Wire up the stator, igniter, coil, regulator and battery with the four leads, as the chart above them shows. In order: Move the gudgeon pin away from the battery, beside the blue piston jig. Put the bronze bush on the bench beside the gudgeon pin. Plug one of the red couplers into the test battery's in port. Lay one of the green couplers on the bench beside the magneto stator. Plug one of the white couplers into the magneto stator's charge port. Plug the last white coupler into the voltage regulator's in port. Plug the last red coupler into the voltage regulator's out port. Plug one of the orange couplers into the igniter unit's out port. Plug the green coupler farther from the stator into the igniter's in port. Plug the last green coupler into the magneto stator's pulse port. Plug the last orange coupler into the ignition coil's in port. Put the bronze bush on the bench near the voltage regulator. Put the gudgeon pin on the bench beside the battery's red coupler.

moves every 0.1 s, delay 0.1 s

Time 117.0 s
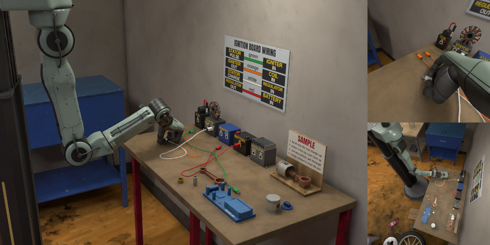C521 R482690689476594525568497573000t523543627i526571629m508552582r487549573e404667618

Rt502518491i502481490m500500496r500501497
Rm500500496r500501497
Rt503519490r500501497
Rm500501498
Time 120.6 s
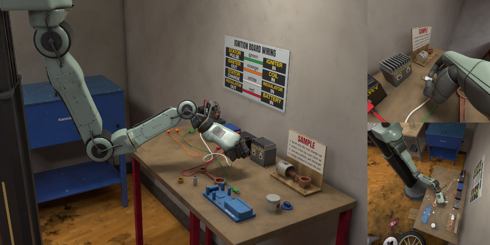C521 R558678619541589522558493419000t522543628i524571630m508554575r487552568e431661618

R525511509500516507500
R517508508500513506500
R510505507500509504500
R505502504500505502500
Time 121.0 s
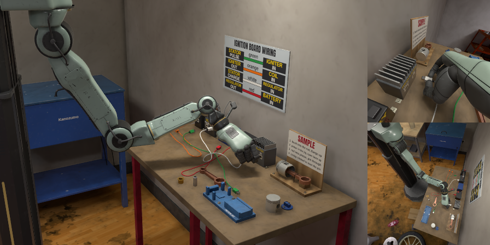C521 R564682622537592515544497410000t522543628i524571630m508554575r487552568e444654623

hold
hold
Rt504519489i504481487
hold
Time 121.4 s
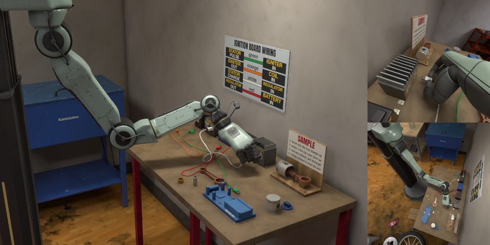C521 R565682622537592515543497410000t522543628i524571630m508554575r487552568e445654624

R504500502
R508500505501500500500
R508499505
R507500504
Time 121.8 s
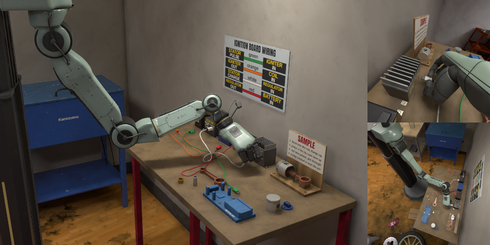C521 R567682624537592516543498410000t522543628i526571630m508554575r487552568e447652625

R506499503
R505500503
R504500502
R503500502t504520489i503479487
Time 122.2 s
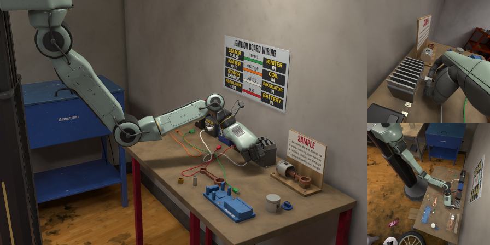C521 R569682625537592516543498410000t522543628i526571630m508554575r487552568e449651625

R502500502
hold
hold
hold
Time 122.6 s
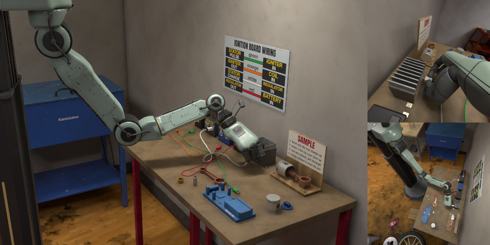C521 R570682625537592516543498410000t522543628i525570630m508554575r487552568e450651625

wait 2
R502501502
R504501503
R504500503
R505500503
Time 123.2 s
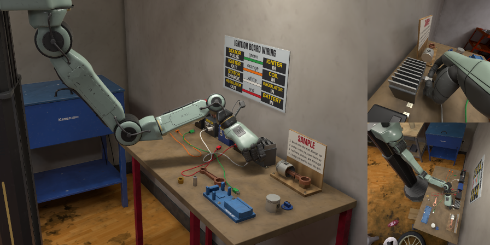C521 R570682625537592516543498409000t522543628i525570630m508554575r487552568e450650626

R505500504
R505500505
hold
hold
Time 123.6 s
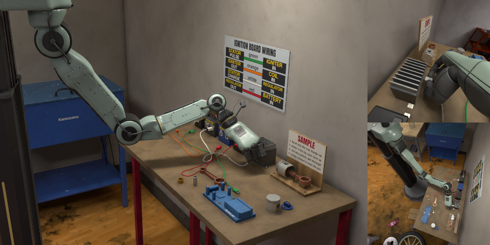C521 R571682626537592516542498409000t521543628i525571630m508554575r487552568e451650626

hold
hold
hold
hold
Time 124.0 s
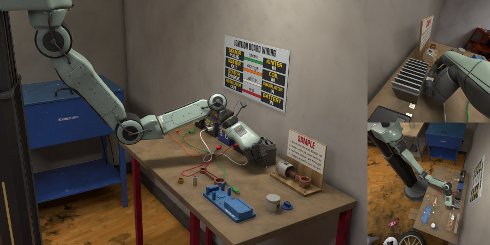C521 R571682626537592516543498410000t522543628i525571630m508554575r487552568e451650626

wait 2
R501501501t504516493i503483490
R500500500t502505498i501494497
Rt500500499i501500500
R500501500t500499499i501501500
